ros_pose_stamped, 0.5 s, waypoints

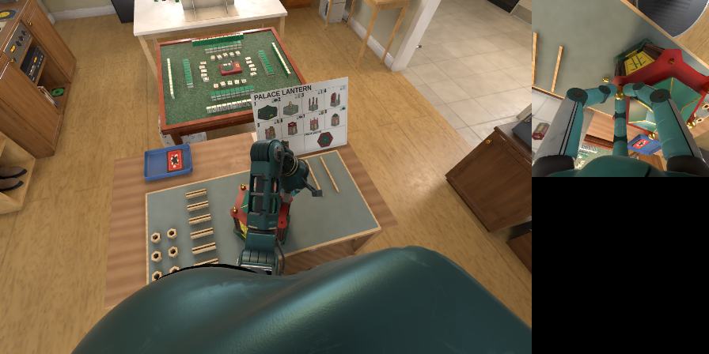R 346 -327 207, 0 0 -100, 37 93 0, 12, tips 0 -15 151, 12 7 152, -13 8 152. Base. Head -37 57. Camera 86 -42 893, 43 -33 -84, -60 -80 0
pose: {position: {x: 0.3463, y: -0.3273, z: 0.2075}, orientation: {x: 0.186, y: 0.982, z: 0.000, w: 0.001}}
gripper: {position: 0.0121}
thumb: {thumb_x: 0.0000, thumb_y: -0.0146, thumb_z: 0.1514}
index: {index_x: 0.0117, index_y: 0.0067, index_z: 0.1519}
middle: {middle_x: -0.0130, middle_y: 0.0075, middle_z: 0.1518}
base: {forward: 0.0000, left: 0.0000, turn_left: 0.000}
head: {pan: -0.644, tilt: 0.996}

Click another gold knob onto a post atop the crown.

pose: {position: {x: 0.3463, y: -0.3274, z: 0.1913}, orientation: {x: 0.186, y: 0.983, z: -0.001, w: 0.002}}
gripper: {position: 0.0005}
thumb: {thumb_x: 0.0000, thumb_y: -0.0013, thumb_z: 0.1448}
index: {index_x: -0.0067, index_y: -0.0033, index_z: 0.1408}
middle: {middle_x: 0.0046, middle_y: -0.0027, middle_z: 0.1410}
